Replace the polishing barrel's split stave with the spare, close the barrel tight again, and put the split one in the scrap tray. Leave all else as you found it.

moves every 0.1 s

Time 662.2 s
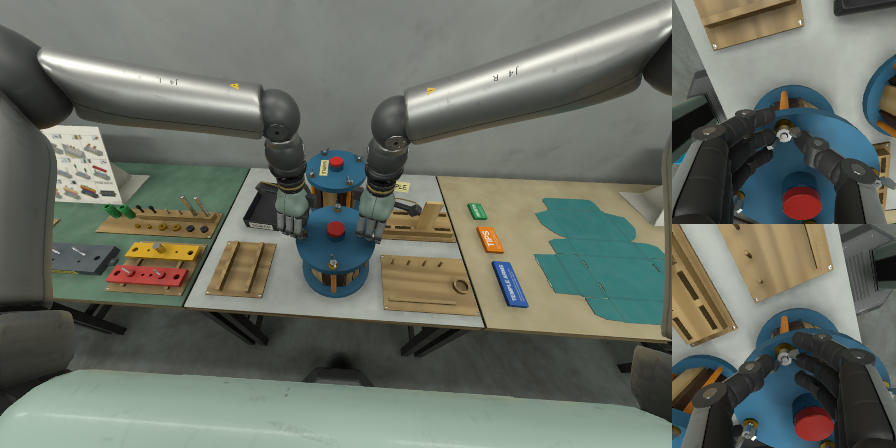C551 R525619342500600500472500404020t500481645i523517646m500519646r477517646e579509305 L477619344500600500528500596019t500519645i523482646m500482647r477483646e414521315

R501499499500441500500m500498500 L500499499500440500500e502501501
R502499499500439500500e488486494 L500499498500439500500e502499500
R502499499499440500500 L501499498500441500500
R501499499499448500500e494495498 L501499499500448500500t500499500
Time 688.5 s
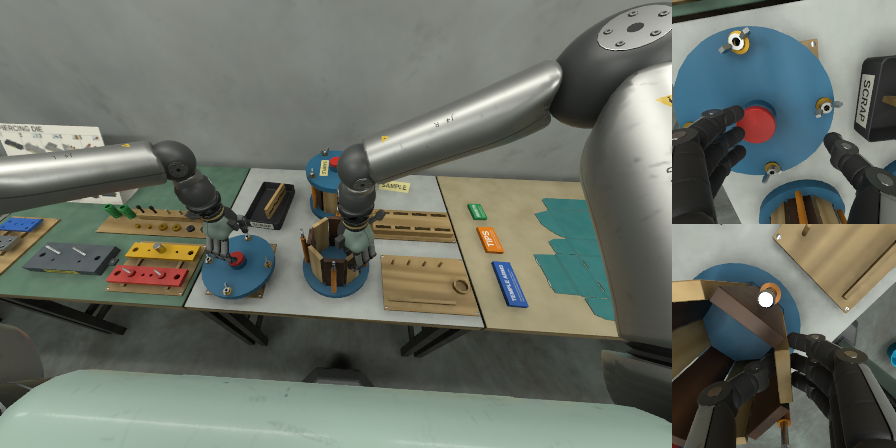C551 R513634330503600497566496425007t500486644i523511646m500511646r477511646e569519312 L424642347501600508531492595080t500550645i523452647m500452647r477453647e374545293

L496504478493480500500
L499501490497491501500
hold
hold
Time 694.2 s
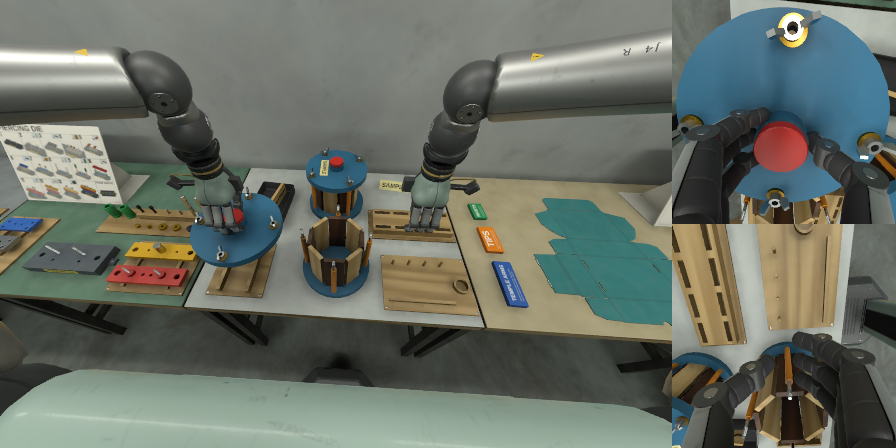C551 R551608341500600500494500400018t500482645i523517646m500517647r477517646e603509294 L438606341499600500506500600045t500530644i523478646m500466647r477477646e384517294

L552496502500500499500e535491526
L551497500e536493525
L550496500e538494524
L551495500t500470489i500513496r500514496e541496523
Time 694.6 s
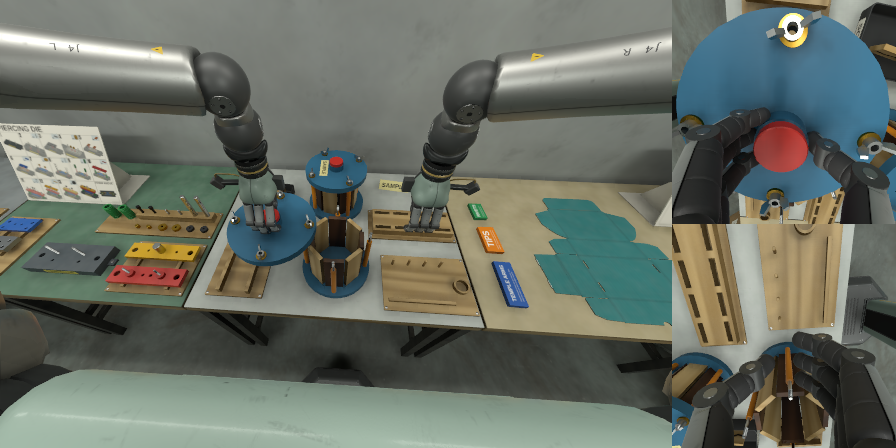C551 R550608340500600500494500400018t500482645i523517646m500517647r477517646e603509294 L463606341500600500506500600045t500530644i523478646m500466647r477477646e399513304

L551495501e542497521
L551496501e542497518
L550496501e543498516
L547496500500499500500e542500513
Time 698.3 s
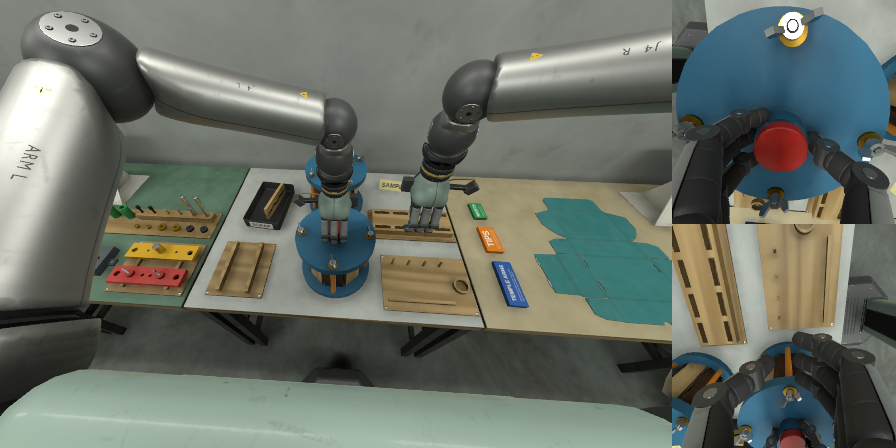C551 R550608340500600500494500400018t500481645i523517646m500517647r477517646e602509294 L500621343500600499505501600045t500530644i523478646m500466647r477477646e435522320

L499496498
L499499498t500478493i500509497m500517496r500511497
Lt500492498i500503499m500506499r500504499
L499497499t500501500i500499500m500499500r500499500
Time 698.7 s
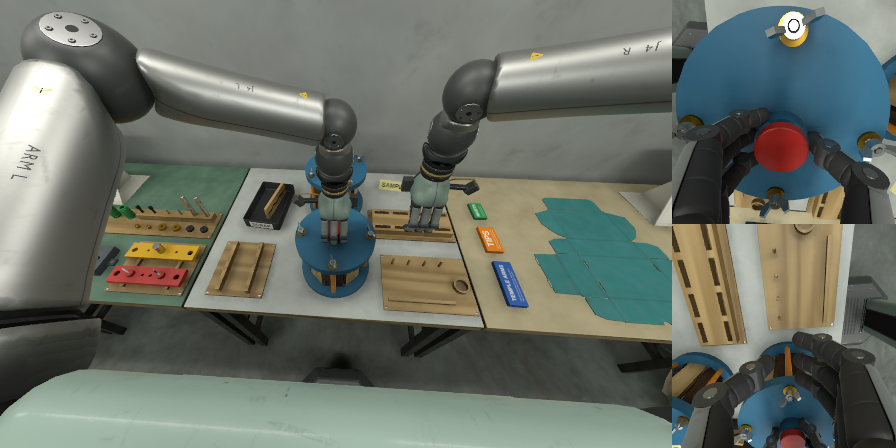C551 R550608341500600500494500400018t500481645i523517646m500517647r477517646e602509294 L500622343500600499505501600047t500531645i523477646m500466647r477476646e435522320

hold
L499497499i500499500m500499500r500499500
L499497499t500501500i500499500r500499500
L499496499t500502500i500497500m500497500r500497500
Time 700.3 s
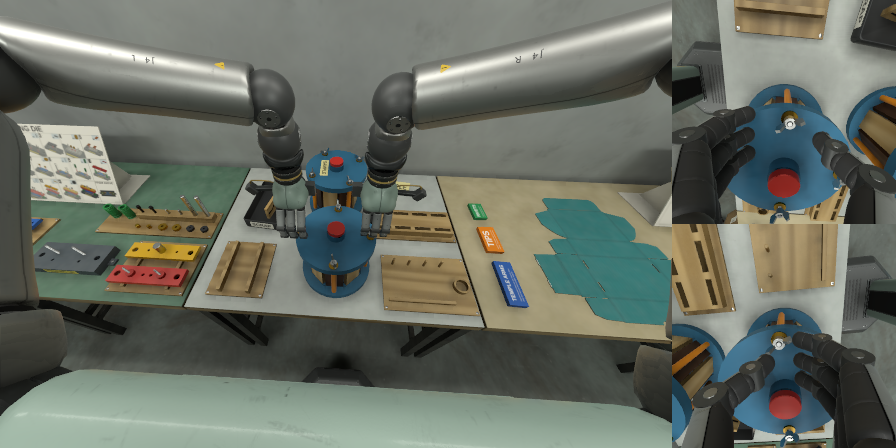C551 R524611340500600500492500400018t500481645i523517646m500517647r477517646e584510305 L476611342500600500507500600058t500539645i523463646m500462647r477463647e413515312

hold
R501499499
hold
hold
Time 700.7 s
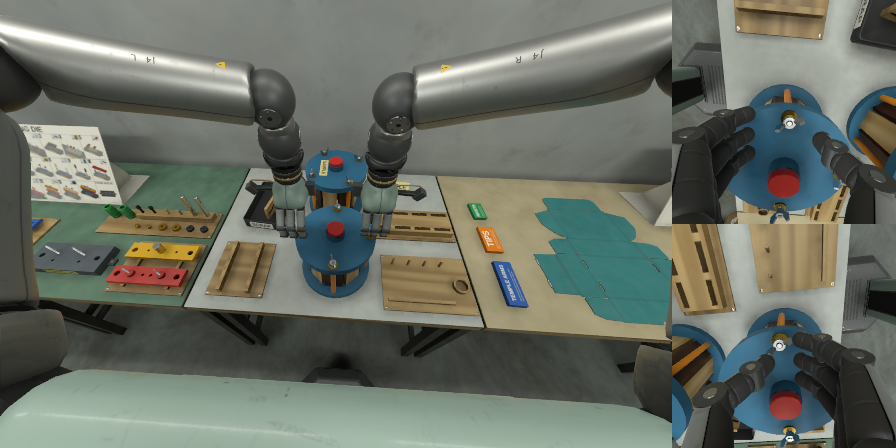C551 R524611340500600500492500400018t500481645i523517646m500517647r477517646e583510305 L476611342500600500507500600058t500539645i523463646m500462647r477463647e412515312

R500500499500488500500 L500500499500487500500t500497500i500503500m500504500r500504500
R501501500500475500500 L501501500500475500500t500493500i500507500m500507500r500507500
R501501500500470500500 L501501501500471500500t500490500i500510500m500510500r500510500e501505503
R500501500500470500500 L501501501500471500500t500488500i500512500m500511500r500512500
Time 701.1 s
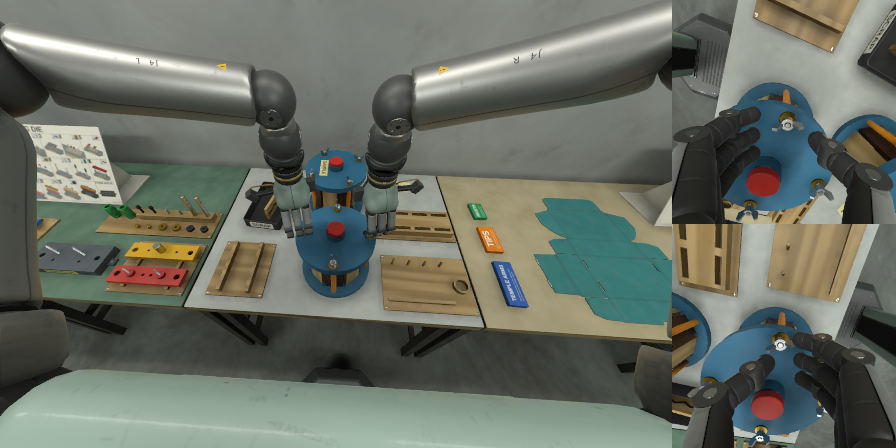C551 R524612340500600500526500403018t500481645i523517646m500517647r477517646e583509304 L476612343500600500473500596045t500532645i523470646m500470647r477470647e412517313

R501501500500470500500e493494498 L501501500500471500500t500488500i500512500m500512500r500512500e505496500
R501501500500470500500 L500501500500470500500t500488500i500511500m500511500r500511500
R501500500500470500500 L500500500500470500500t500489497i500505499m500507498r500506498e503500501
R501501500499470500500 L501501500500471500500t500499500i500501500m500501500r500501500
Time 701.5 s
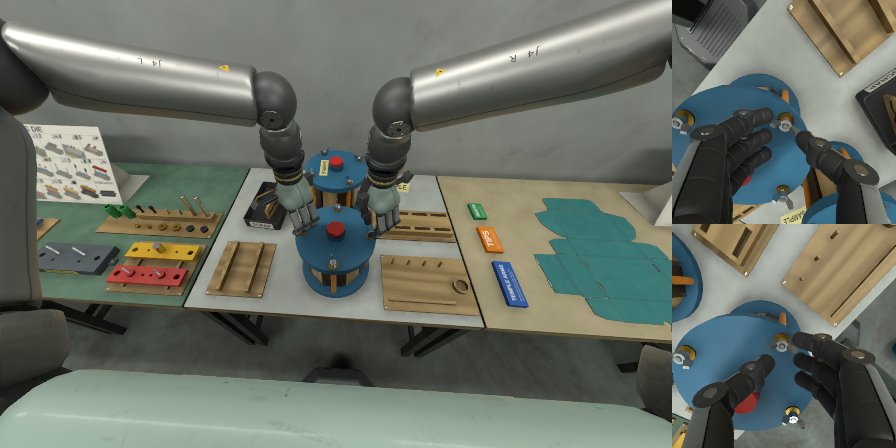C551 R524612341500600500566500424018t500481645i523517646m500517647r477517646e581506303 L476612344500600500434500575021t500520644i523481646m500481646r477481646e413516313

R501502500499470500500 L501501500500471500500t500499500i500502500m500502500r500502500
R501501500500471500500 L500502500500471500500t500495499i500503500m500503500r500503500
R500501500500471500500 L500501501500471501500t500479491i500511496m500512496r500512496
R500501500500472501500e493495498 L501501500500473501500t500499501i500501500m500501500r500501500
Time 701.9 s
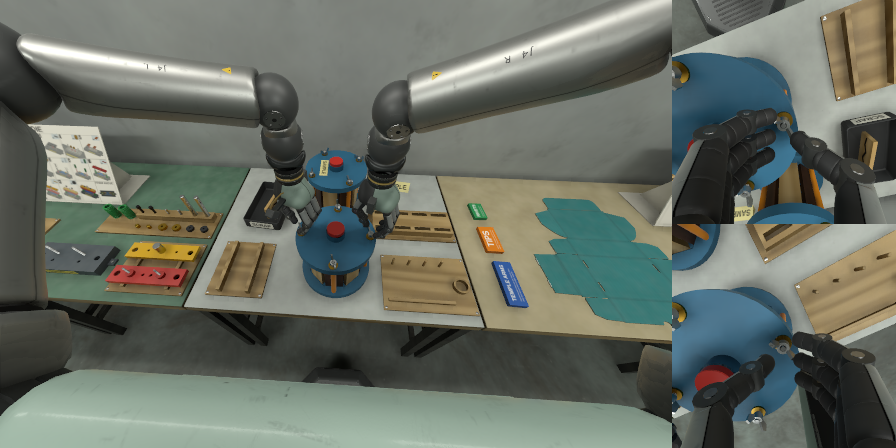C551 R524613341500600500591500460018t500481645i523517646m500517647r477517646e579505303 L477613344500600500409500541007t500511641i523486645m500487645r477487645e413519314

R501505499500482501500 L501505499500483500500t500494498i500504499m500504499r500504499
R501509498 L500509499t500510504i500495502m500495502r500495502
R500511499 L500511499501499500500
R500511500500504500500 L500511499501503500500
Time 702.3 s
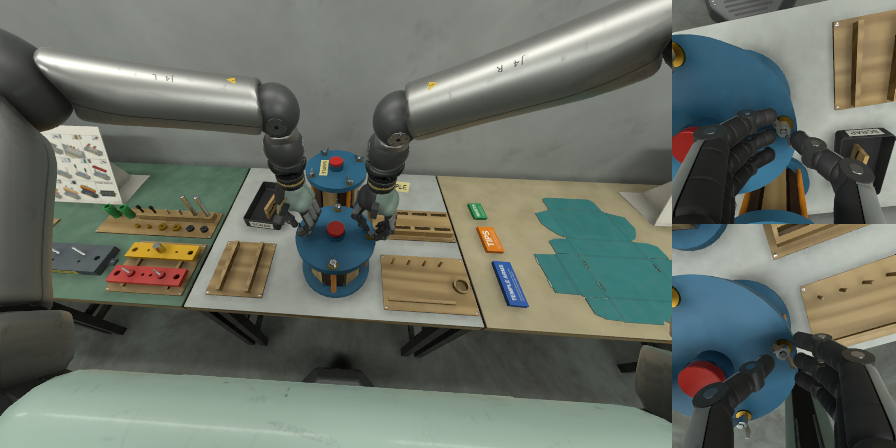C551 R524617342500600500595500469018t500481645i523517646m500517647r477517646e578505303 L477617344500600500405500532015t500517644i523483646m500484646r477484646e413522315

R500507499501522500500 L500507499500521500500
R500502498501541500500 L500502499500541500500
R501500498500549500500 L501500498500550500500
R501500498500551500500 L500499498500551500500
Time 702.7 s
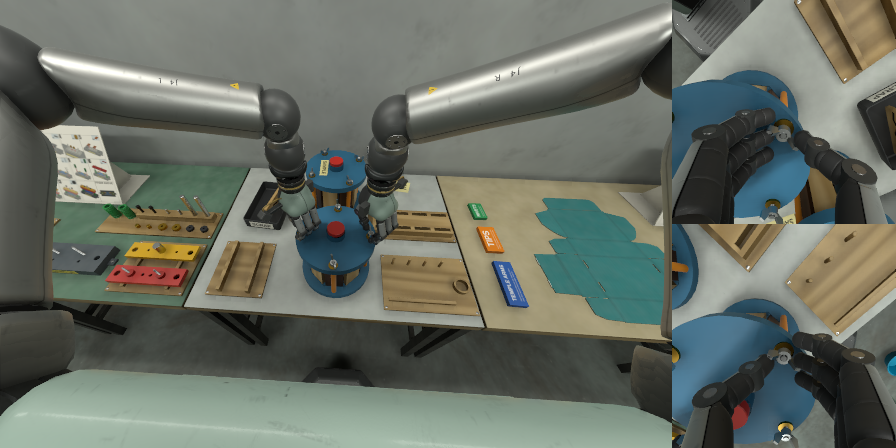C551 R524618341500600500569500428019t500481645i523517646m500517647r477517646e580510305 L477619344500600500431500573019t500519644i523482646m500482646r477483646e413521315

R500500499500552499500e503511505 L500499498500552500500
R500500499501552499500 L500500498500552500500e505490498
R500499498501552499500 L499499498500552500500
R500499498500552500500 L499499499500552500500t500499500
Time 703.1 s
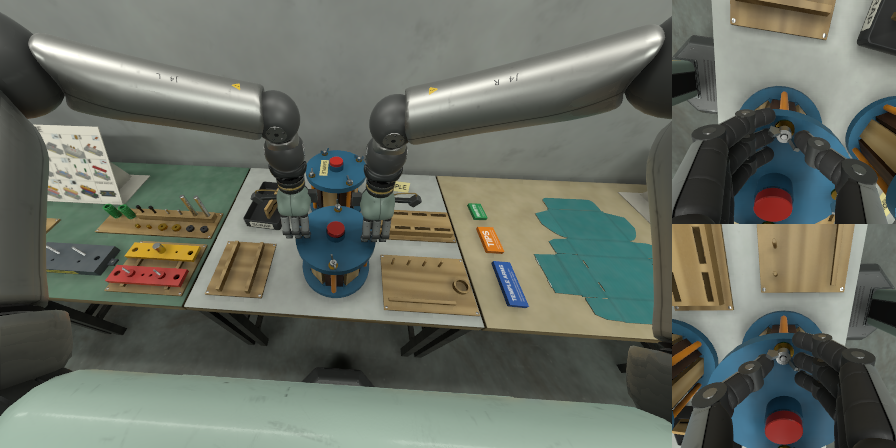C551 R524619341500600500490500400020t500480645i523517646m500518647r477517646e582514307 L476619344500600500510500599020t500520645i523482646m500482647r477483646e415518314

R500499499500552500500 L500499499500552500500e505491498
R500500499501552500500 L500499499500552500500
R499500499501551500500e503510503 L500499499500552499500
R499499499500544500500 L499499499500544499500m500501500
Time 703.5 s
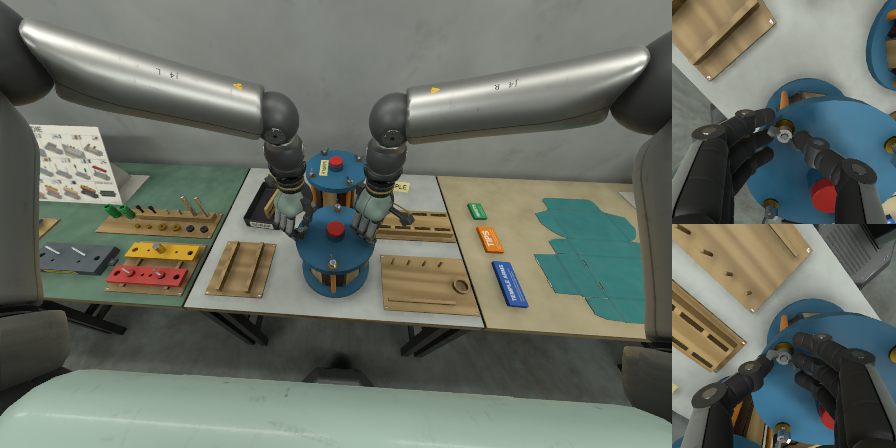C551 R524619341500600500425500434020t500480645i523517646m500518647r477517646e584519309 L476619344500600500576500565020t500520645i523482646m500482647r477483646e416514313

R500497499500506500500 L499497499501506500500e503497499
R500495498500465500500m500499500 L500496499500465500500t500499500
R500493498500445500500 L501493498500444500500
R500492499500440500500e493483495 L500492498500440500500e496508503
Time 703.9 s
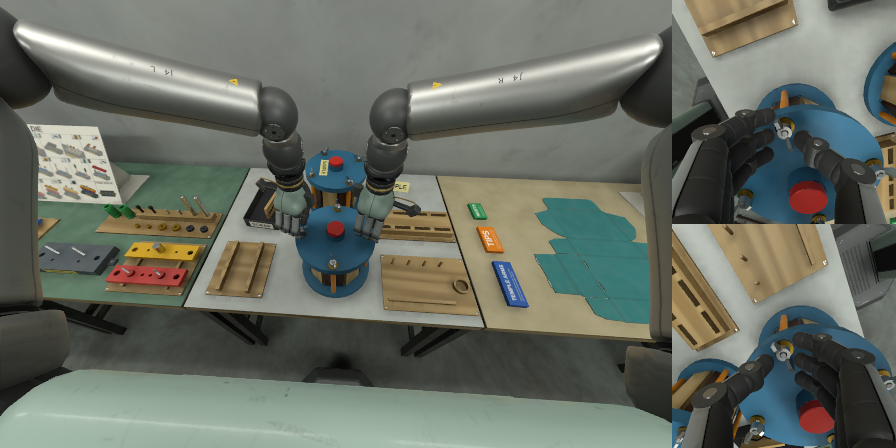C551 R524617341500600500465500406019t500481645i523517646m500517647r477517646e584517308 L476617344500600500535500594018t500519645i523482646m500483647r477483646e415515313

R501492499499441500500e492482494 L500492499500441500500e498506502
R501492499499440500500e493483494 L501493499500441500500e500503501
R501494499499440500500e493485494 L501494499500440500500e500504502
R500495499500441501500e493486494 L500495499500441501500e499506503
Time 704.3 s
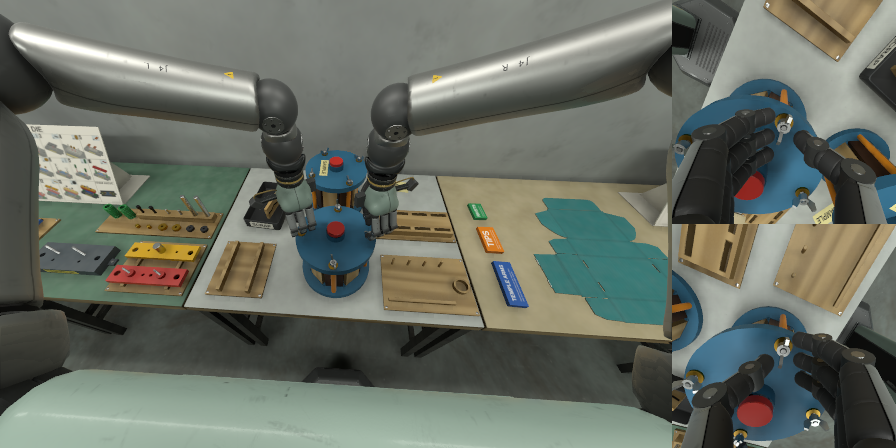C551 R524615341500600500540500409019t500481645i523517646m500517647r477517646e581509305 L477615344500600500460500592018t500519645i523482646m500483647r477483646e414516313

R500497499500441501500e492487495 L500497499500440500500e499510504
R501499499500441500500 L500498499500440500500e501504502
R501499499499441500500 L500499500500441500500e503500501
R500499499499440500500 L501500500500441500500
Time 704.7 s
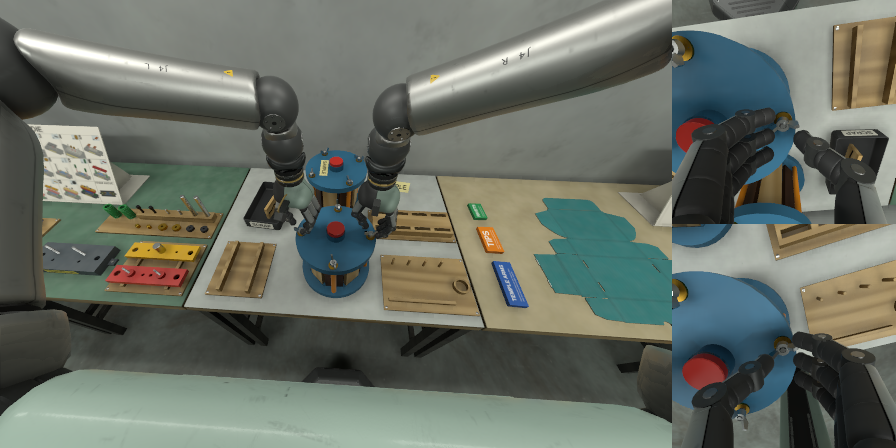C551 R524614341500600500599500484019t500481645i523517646m500517647r477517646e577504302 L477614345500600500401500517018t500519645i523482646m500483647r477483646e413518314

R500500500500441500500 L501501499500441500500e502503502
R500503500500440501500 L500503499500439500500e503500501
R500507499499441501500e495501502 L500506499500441500500
R500510499500449500500e498508506 L500510499500449500500
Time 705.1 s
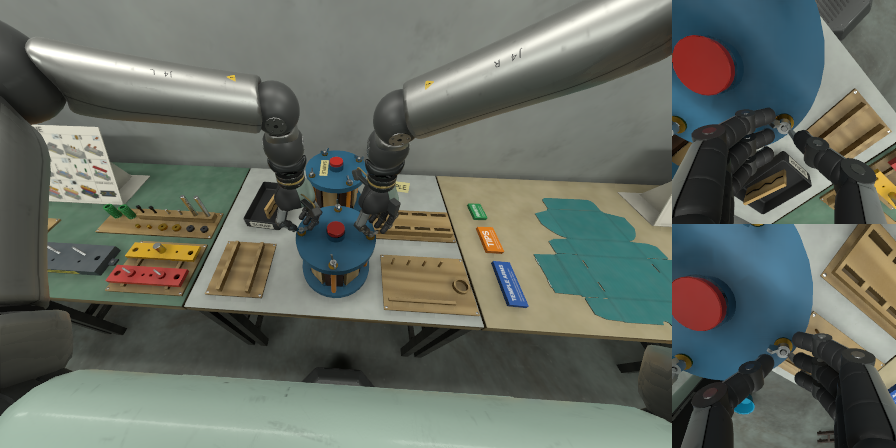C551 R524616342500600500575500566019t500481645i523517646m500517647r477517646e574501301 L477617345500600500424500435018t500519645i523482646m500483647r477483646e413519315

R500510499500490500500e507518510 L500510499500490500500
R501506499500534500500e513521511 L500506499500535500500
R501503498501555500500 L501503498500555500500
R501501499501559500500 L501500499500559500500
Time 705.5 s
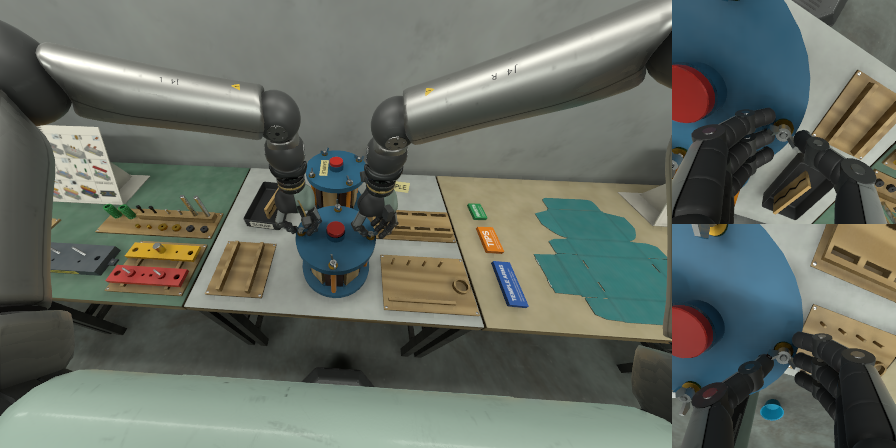C551 R524619342500600500594500535019t500480645i523517646m500517647r477517646e578507305 L477619345500600500406500466019t500519645i523482646m500483647r477483646e414520315

R501500499501559500500 L500500499500559500500
R500500499500560500500 L500500499500559499500
R500500499500559500500e505513505 L500499499500559499500
R500500499500559499500 L500499498500560500500
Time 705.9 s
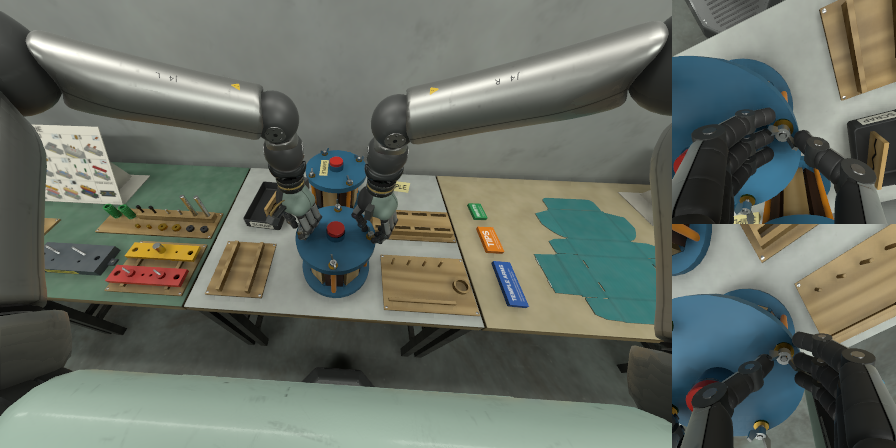C551 R524619341500600500581500441020t500480645i523517646m500517647r477517646e582514307 L476619345500600500420500559019t500519645i523482646m500482647r477483646e415517314

R500499498501560499500 L500499498500561500500e509488497
R500499498501561500500e504511504 L500499498500561500500
R500499498501559500500m500500499e502507503 L500499498501559500500
R500499499500560500500 L500500498501560500500
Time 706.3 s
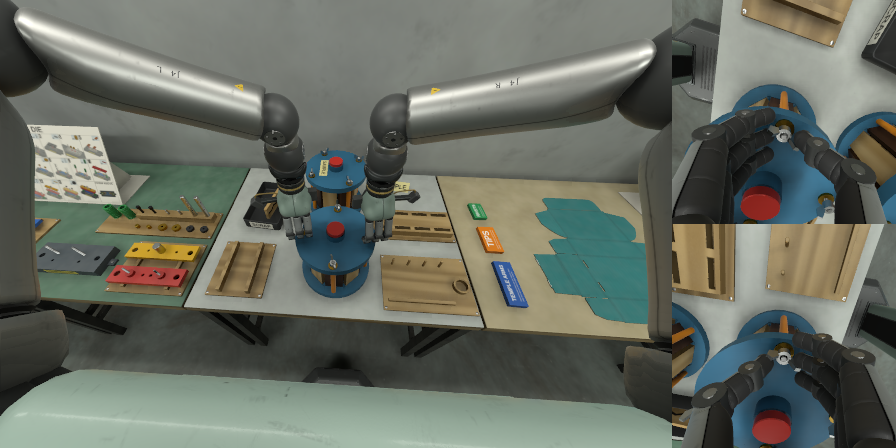C551 R524619341500600500505500400020t500480645i523517646m500517647r477517646e584518308 L476619344500600500496500600019t500519645i523482646m500482647r477483646e418511312

R499500499500560500500 L499499499500560500500
R499500499500560500500t500502499 L499499499500559500500e503499500
R499499499501560500500 L500499499500560500500
R499499499501551499500 L499499499500551500500e499504502
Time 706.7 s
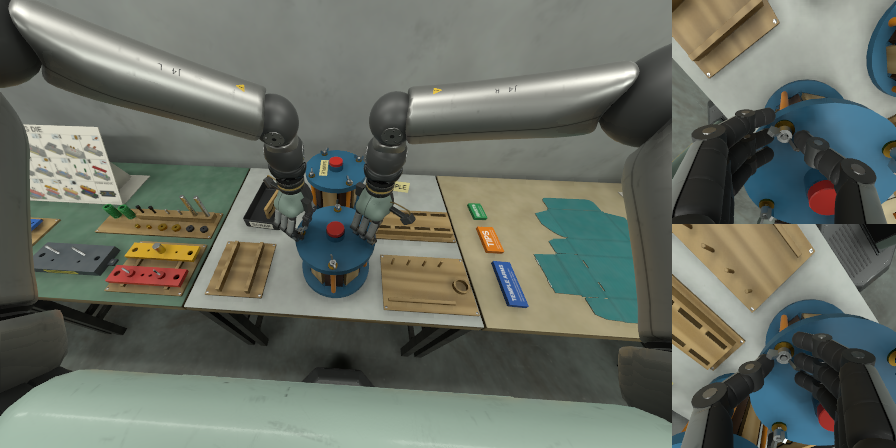C551 R524619341500600500433500425020t500481645i523517646m500518646r477517646e586524310 L476619344500600500567500574019t500519645i523482646m500482647r477483646e420509311

R500497498500511500500m500500501 L500497499500511500500
R500495498499466500500t500501500 L500496499500466500500
R500493498500445500500 L500493499500445500500
R500492499500440500500t500500501 L500492498500441500500
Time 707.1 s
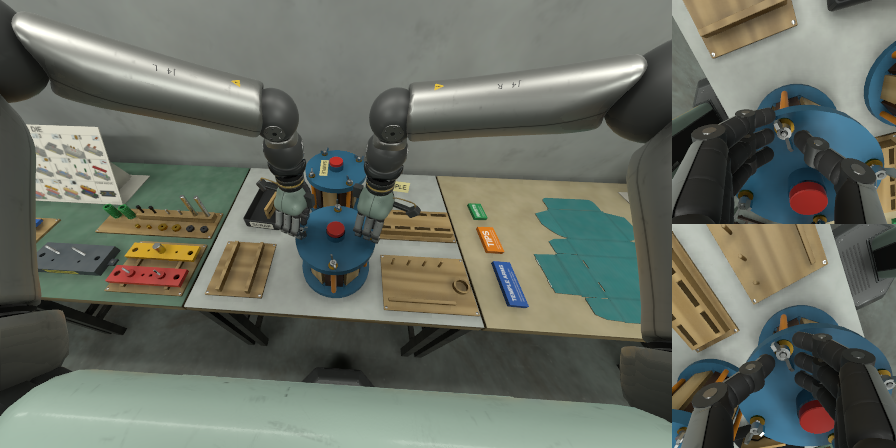C551 R524618341500600500454500411019t500482644i523517646m500518647r477517646e586522309 L476618344500600500546500589019t500519645i523482646m500483647r477483646e417513312

R501492499500440500500e495484495 L500492498500440500500e495508502
R501492499499440500500t500499500e494483495 L500492499500439500500e497507502
R501494499499441500500e494485495 L501494499500441500500e499505502
R501495499500441500500e494487496 L501496499500441500500e501505502
